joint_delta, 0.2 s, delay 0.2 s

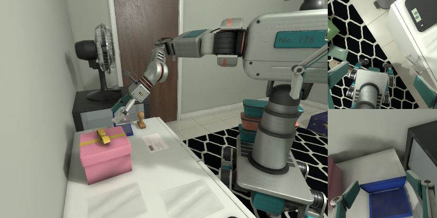R joints 98 113 -114 132 46 -79 111, 387 -696 89, 49 -58 -66, -76 -65 0, 110. L joints 118 6 -96 85 -100 108 -136, 494 -29 264, 0 0 -100, 0 -100 0, 144. Torso joints 256. Camera 928 -241 386, -86 -35 -38, -37 93 -2

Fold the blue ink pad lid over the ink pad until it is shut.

R497511424539331485606499
